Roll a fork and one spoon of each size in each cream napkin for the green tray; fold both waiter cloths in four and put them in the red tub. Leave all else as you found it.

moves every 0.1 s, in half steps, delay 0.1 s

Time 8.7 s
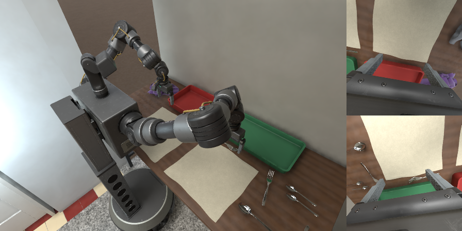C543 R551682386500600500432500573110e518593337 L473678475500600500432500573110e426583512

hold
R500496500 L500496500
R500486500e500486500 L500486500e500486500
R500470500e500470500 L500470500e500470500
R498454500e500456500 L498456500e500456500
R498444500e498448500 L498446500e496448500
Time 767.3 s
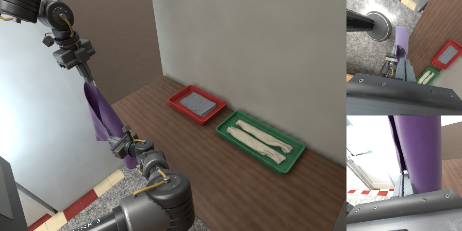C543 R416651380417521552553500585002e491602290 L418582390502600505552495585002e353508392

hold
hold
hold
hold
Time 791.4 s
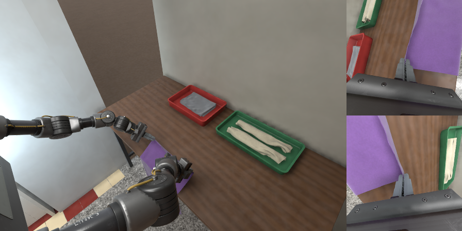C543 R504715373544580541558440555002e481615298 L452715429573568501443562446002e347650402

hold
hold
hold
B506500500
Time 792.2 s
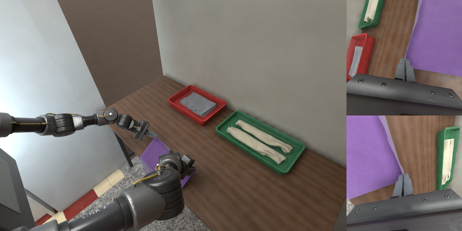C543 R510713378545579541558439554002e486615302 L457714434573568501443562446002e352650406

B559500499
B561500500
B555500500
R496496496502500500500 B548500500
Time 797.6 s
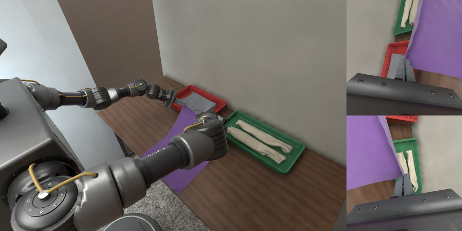C543 R554687420554568551549426546002e517602333 L502687475582557508452575455002e391638439

R511462507504500498500 L509466507
R506472506 L506472504502500498500
R504480504502500498500 L504478504
R502490502 L502488502500500498500
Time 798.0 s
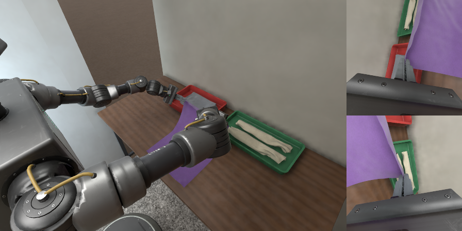C543 R556681421554566552548425545002e518598332 L504681477582556509453576456002e392636441

hold
hold
R500500500
hold
hold
hold
L498500500
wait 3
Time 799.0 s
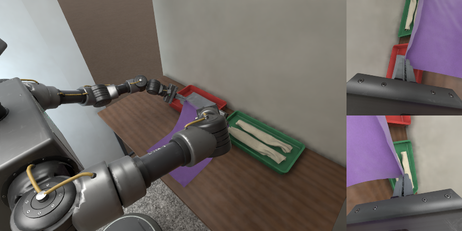C543 R556680421555566552548425545002e518598332 L504680477582556509453576456002e391636441

hold
R496498496 L496498496
R491498491 L489498491
R483496483498500502500 L481496483498500502500
R474496476496500504500 L474496476
R468494472496500504500 L470496470498500502500
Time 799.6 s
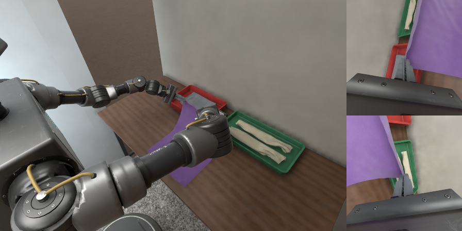C543 R555680420555566551548425545002e519597331 L502680476582556509453576455002e389637441

R470494468496502502500 L468496468498500502500
R470494470496502504500 L468496470496500502500
R468496470496500504500 L470496470496502502500
R468500470496500504500 L468500470496502502500e471524490
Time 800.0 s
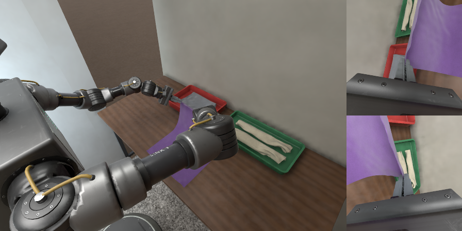C543 R549679414553569550550427547002e522594328 L496679470581558508452575454002e382642441

R468502468 L468500470498500502500
R468502470 L468504468498500504500
R468506468 L470504470498500504500e475524484
R468508470 L470508470e478530478
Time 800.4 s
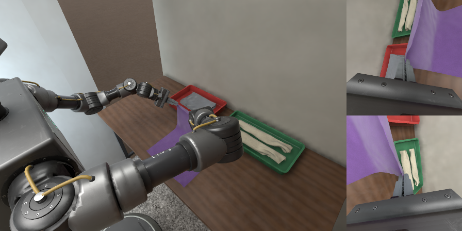C543 R544679409552570549551429548002e524593324 L491679465580559507450573453002e376646439

R470510470 L470510470498500502500e476530476
R472512472 L470512472500502502500
R470516472 L470514472502502504500
R470520472 L470520472504504504500
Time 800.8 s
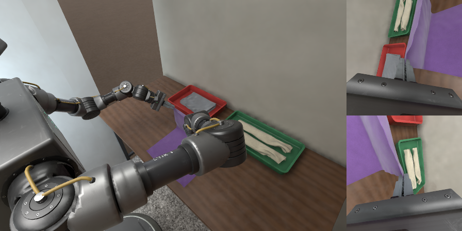C543 R537680403552570549552429548002e525593322 L485680459579561506448571453002e371651435

R470522474 L472522472506504504500
R472524474 L472524474508504505500
R472524474 L472524474508504505500
R474524474 L474524474508504505500
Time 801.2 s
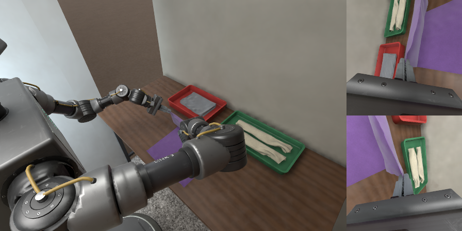C543 R532684398552570548552429548002e526596320 L479684454577563506445572457002e366654433

R474522474 L474524474508504503500
R474524474 L474524474508502503500
R474526474 L472526474508502503500
R474528476 L474528476506502504500
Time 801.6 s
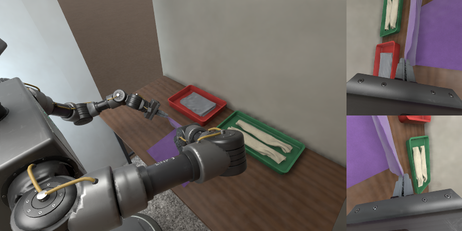C543 R527688394552570548552429548002e526599319 L475688450576565508443572461002e360657430

R474528478 L474528478506504504500
R474530478 L476528478506504504500
R474530478 L476528478508504503500
R476528476 L474530476506502504500
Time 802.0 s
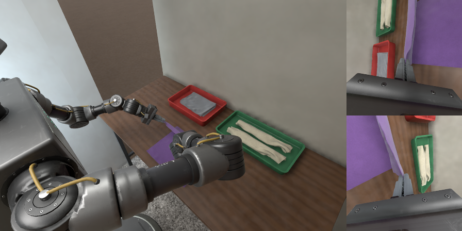C543 R522694389552571548552429548002e525604318 L469694445574566510440573466002e355659427

R476528476 L474530476506502504500e473508488
R474530476 L474530476506504504500
R476530478 L476528478508504503500
R476528478 L476528478506504504500
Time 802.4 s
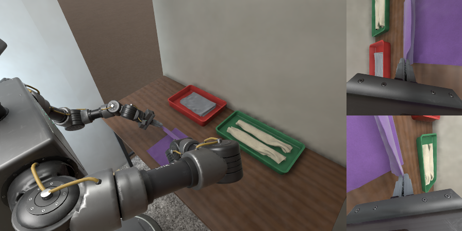C543 R517700385552571548552429548002e524608318 L465700440573567511438572470002e350661425

R476530478 L476530478506502504500
R476530478 L476532478506502504500
R476530478 L476532478506502504500
R476530478 L476530480506502504500
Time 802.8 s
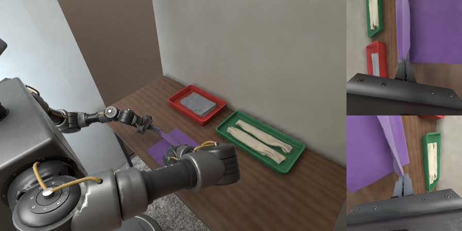C543 R513705381552570548552429548002e523611318 L460705436572569512435572475002e345663421

R476532478 L476532480506502504500
R478534480 L478532478506502504500
R478534480 L478534480506502504500
R478532480 L478532480506502502500
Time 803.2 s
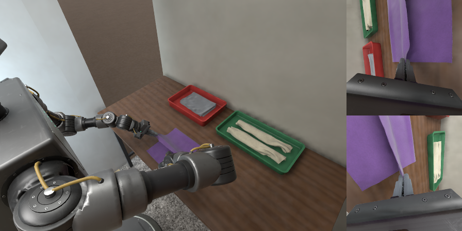C543 R509711376552570548552429548002e520615320 L456711432570570514434571478002e341665418

R478532480 L476534480506504502500
R480530479 L478530480506504502500
R481530481 L481528481504502504500
R483524485 L485524485
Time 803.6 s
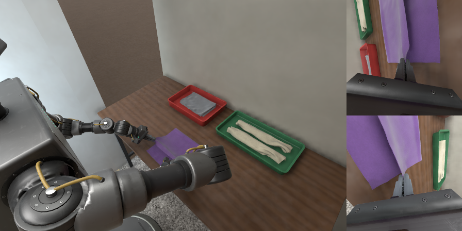C543 R505717373552570548552429548002e518618322 L452717429570570515432571482002e338666414

R489516491 L489518491502500502500e494500496
R496508494 L494510494
hold
hold
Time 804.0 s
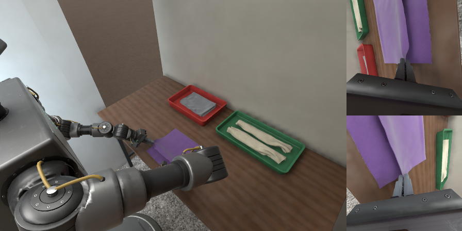C543 R502721371552570548552429548002e516621323 L450721426569571516431571484002e336666413

hold
hold
hold
R498502498
R498504496 L498504498
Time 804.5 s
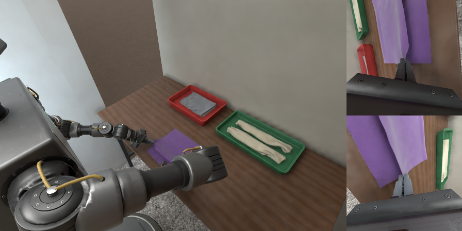C543 R502721371552571548552429548002e516621323 L450721426569571516431571484002e336666413

R494508494 L496508494
R493510492 L493512492
R491514491 L491514491
R491516491 L491514491502502500500
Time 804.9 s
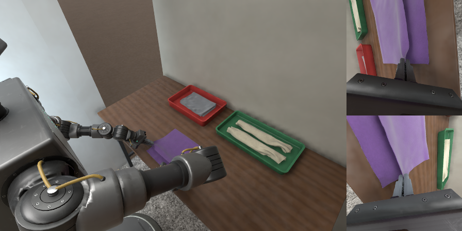C543 R501723370552570548552429548002e515622324 L449723426569571516431571484002e335667412

R491516493 L491514491
R491514493 L491514493
R491514491 L491516491
R489516489 L491516491
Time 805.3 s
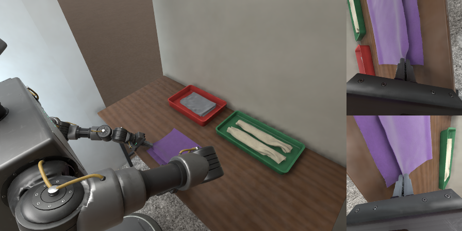C543 R500725368552570548552429548002e513623325 L447726424569571516431571485002e334667410

R489516491 L491514491
R491514491 L491512491
R494510494 L493510492
R496506494e502506494 L496508494
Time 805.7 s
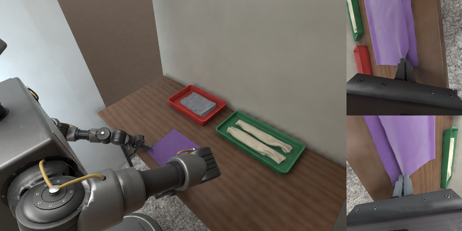C543 R498728366552570548552429548002e511626326 L445728422569570516431571485002e333667408

hold
L498500498
hold
hold
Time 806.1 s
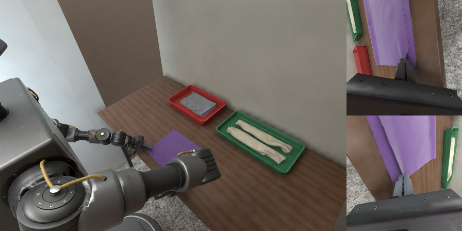C543 R498729366552571548552429548002e511627325 L445729422569570516431571485002e333668408

hold
R500500500498500500510 L500500500500500500510
R500498500498500500509 L502498500500500500509
hold
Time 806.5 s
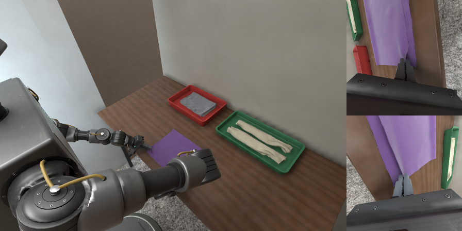C543 R498729366552571548552429548009e511627325 L445729422569570516431571485002e333668408

R500498500500500500504 L504496500500500500510
R502496502 L502496500
R502494502500500500505 L502494500500500500505
R500494500 L500494500
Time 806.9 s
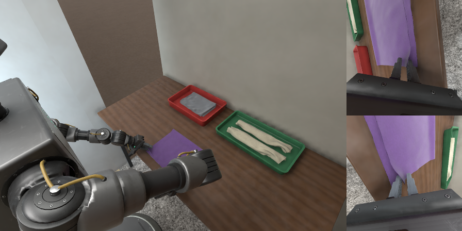C543 R498728366552571548552429548015e512627324 L445728422569570516431571485015e333668408

R498494498 L498494498
R494490494 L492490497
R491486491 L486488495
R487484487 L484484495
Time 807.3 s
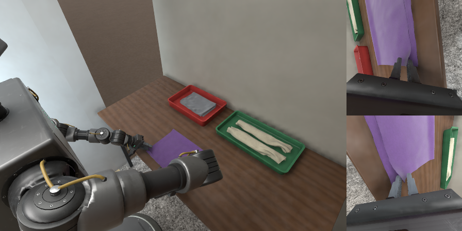C543 R497727366552571548552429549016e512626324 L445727421569571516431571484016e332668408

R487484487500500500503 L481484493500500500503
R485482487 L481482493
R485480487500500500504 L479480494500500500504
R483474483 L478472496500500500500
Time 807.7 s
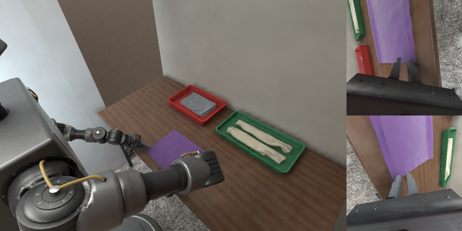C543 R495724363552571548552430549016e514625322 L442724420569571516431571484019e328667408

R481468481 L474468496e471484514
R478464480 L471464494
R479462482 L471464494
R483468481 L475468494
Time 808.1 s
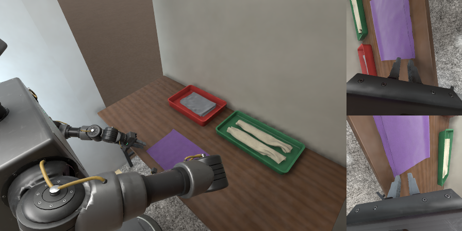C543 R491718360552571548552430549020e516625319 L436718419569571516431571484020e323664410

R487474487 L480474496
R491486491 L488484497
hold
hold
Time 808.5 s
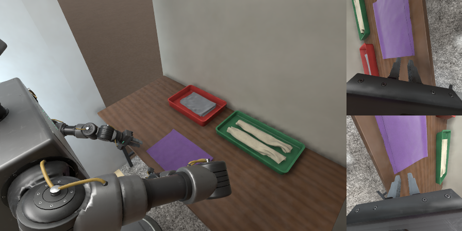C543 R488713357552571548552430549020e518626314 L433713418569571516431571485020e319662411

R500500502
hold
hold
R502494504500498504504 L500494496500506500504
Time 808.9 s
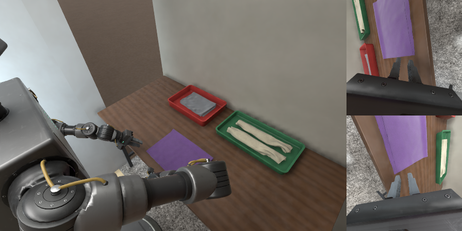C543 R488713358552571548552430549020e518626314 L433713419569571516431571484020e318661411

R505488512501496508506 L500488494500512502506
R510478525501492516500 L499476490502524502500
R513474533502488522504 L499468486502532504500
R517466541500486526500e530406520 L499460482504540504500
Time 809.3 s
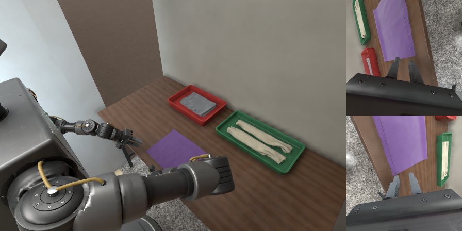C543 R489711360545574550555433550028e520621315 L433710417570571510429570492026e318660415

R517464543500484528500e537418485 L499456480502544504504
R517462543500484530500e542440449 L496456478502544504500
R517462543502484530504e536454445 L498456476504544506500
R517464543500490528500e528466450 L498458476506544506500
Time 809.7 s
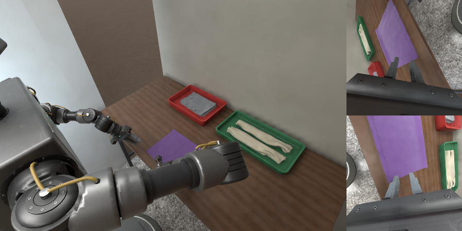C543 R492704368526580554561443555032e526606315 L432702414569573493428569513030e321653427

R515470541496496526500e519480460 L498462478506544506504
R513474537492502523500e512482479 L500466478508544505500
R513480533490508521504e502490498 L500470478508544505500
R512482531487514519500e497482518 L502468476510544503500
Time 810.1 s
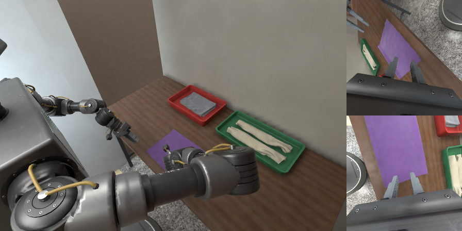C543 R495699375513584553567453558032e530601308 L432696410563575480432566533034e327647437

R512484529485516519500 L502470476512544503503
R512484529485516519500 L502470474512542505500
R510486529485516519503 L502472476512542505500
R510486529485516519500 L504472476512542505500
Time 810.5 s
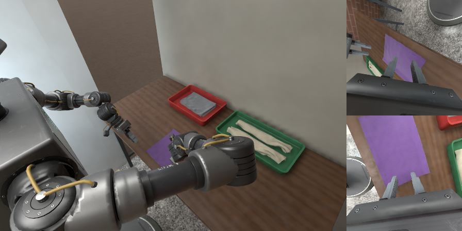C543 R497696381505590543578469554039e529597312 L433690405553579469444560558037e336643444

R510486529485516519500 L504472476512542503504e567468535
R510484529487518517500 L504470478514542503500e569452541
R510486527487518517500 L502474478514542503500e568442545
R506490526489516515500 L504480478514542501500e563442539
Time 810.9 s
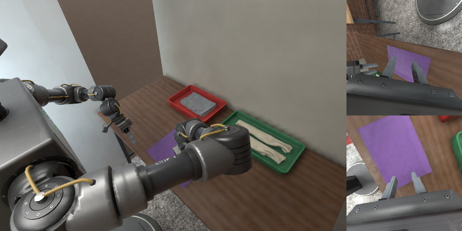C543 R499693387499594535587484547039e528594317 L433684401542583463462553576041e348637450

R503494520489516511503 L504486480514542497500e556454528
R499496516490518507500 L507492481514540495500
R497498514492518505500 L507496483514540493503e541482507
R495500512492518505500 L507500483513540491500e536486503
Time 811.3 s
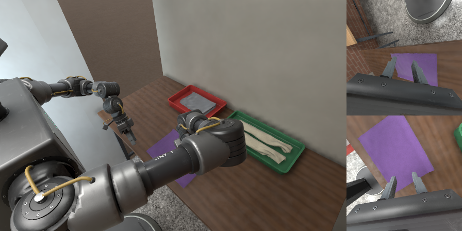C543 R500692390496596529592493538042e525592322 L434682397534586461484546587041e359629456

R497500512494518502500 L507498483513540491504e536482505
R497500510494518502500 L507500483515540491500e538484503
R497500510494518502500 L507500483515540491500e540478505
R497500510492518503500 L507500483515540489500e538480503
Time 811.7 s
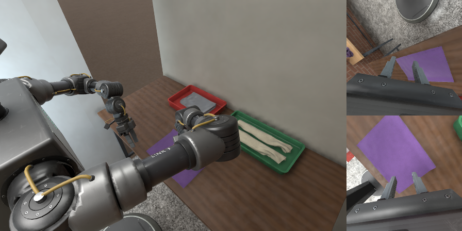C543 R499692393497597525596496527042e523593326 L436682394529587461511538592045e366626456

R495500512492518503503 L509498485513540489500e540476503
R495498512492518503500 L507498483513540491503e540482501
R495498512492518505500 L507500483513540491500e544482497
R495500510492518505500 L507500483515540491500e544476499
